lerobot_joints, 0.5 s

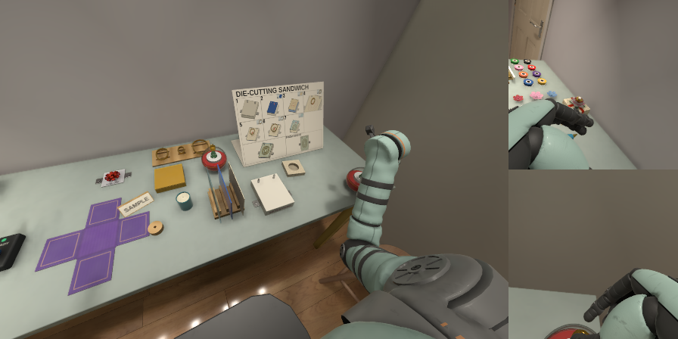R joints 22 25 46 119 29 -136 124, 356 -619 134, 45 -25 -86, -47 -88 1, 8, tips 13 24 105, 13 54 105, 6 37 62. L joints 27 102 44 140 -133 118 -69, 374 287 452, 76 -47 -44, -43 -88 20, 81, tips 13 10 103, 18 -89 104, 3 -89 105. Torso joints 207. Base. Head -24 38. Camera 158 -36 528, 60 -32 -73, -41 -91 7
{"right_j1.pos": 21.5, "right_j2.pos": 25.1, "right_j3.pos": 45.9, "right_j4.pos": 119.1, "right_j5.pos": 28.7, "right_j6.pos": -135.9, "right_j7.pos": 124.4, "right_grip.pos": 11, "right_thumb_x.pos": 13.1, "right_thumb_y.pos": 24.3, "right_thumb_z.pos": 104.5, "right_index_x.pos": 12.9, "right_index_y.pos": 53.7, "right_index_z.pos": 105.4, "right_middle_x.pos": 5.6, "right_middle_y.pos": 36.9, "right_middle_z.pos": 62.3, "left_j1.pos": 27.2, "left_j2.pos": 102.2, "left_j3.pos": 43.5, "left_j4.pos": 140.3, "left_j5.pos": -133.2, "left_j6.pos": 117.7, "left_j7.pos": -68.6, "left_grip.pos": 100, "left_thumb_x.pos": 12.7, "left_thumb_y.pos": 10.3, "left_thumb_z.pos": 103.3, "left_index_x.pos": 17.8, "left_index_y.pos": -89.0, "left_index_z.pos": 104.3, "left_middle_x.pos": 3.4, "left_middle_y.pos": -89.5, "left_middle_z.pos": 105.3, "t1.pos": 207.3, "forward.pos": 0.0, "left.pos": 0.0, "turn_left.pos": 0.0, "pan.pos": -24.5, "tilt.pos": 38.3}

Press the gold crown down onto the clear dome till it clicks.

{"right_j1.pos": 20.2, "right_j2.pos": 24.7, "right_j3.pos": 45.4, "right_j4.pos": 118.9, "right_j5.pos": 28.1, "right_j6.pos": -134.1, "right_j7.pos": 124.6, "right_grip.pos": 3, "right_thumb_x.pos": 12.4, "right_thumb_y.pos": 28.6, "right_thumb_z.pos": 104.6, "right_index_x.pos": 13.1, "right_index_y.pos": 47.6, "right_index_z.pos": 105.5, "right_middle_x.pos": 4.7, "right_middle_y.pos": 36.9, "right_middle_z.pos": 61.2, "left_j1.pos": 27.2, "left_j2.pos": 102.2, "left_j3.pos": 43.5, "left_j4.pos": 140.3, "left_j5.pos": -133.2, "left_j6.pos": 117.7, "left_j7.pos": -68.6, "left_grip.pos": 100, "left_thumb_x.pos": 12.7, "left_thumb_y.pos": 10.2, "left_thumb_z.pos": 103.3, "left_index_x.pos": 17.8, "left_index_y.pos": -89.0, "left_index_z.pos": 104.3, "left_middle_x.pos": 3.4, "left_middle_y.pos": -89.4, "left_middle_z.pos": 105.3, "t1.pos": 207.3, "forward.pos": 0.0, "left.pos": 0.0, "turn_left.pos": 0.0, "pan.pos": -24.4, "tilt.pos": 38.3}
